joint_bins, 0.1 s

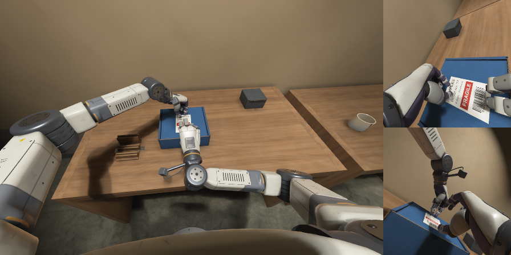R joints 33 25 -79 117 123 81 -96, 515 -14 914, 85 3 -53, 53 2 85, 48, tips 15 15 125, 24 79 126, 6 79 125, -10 40 66, -21 39 59. L joints 76 22 -85 75 81 -48 4, 638 -15 882, -6 -9 -99, -65 76 -2, 5, tips 12 -32 125, 16 -61 126, 6 -44 74, -10 -40 66, -21 -39 60. Torso joints 669. Base. Camera 128 -8 1377, 65 -7 -76, -10 -99 0

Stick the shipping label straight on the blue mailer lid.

131 146 130 138 139 112 132 160 128 128 128 128 128 128 128 128 128 128 128 128 128 128 128 130 129 125 136 112 125 156 15 129 128 128 128 128 128 128 128 128 128 128 128 128 128 128 128 128 128 128
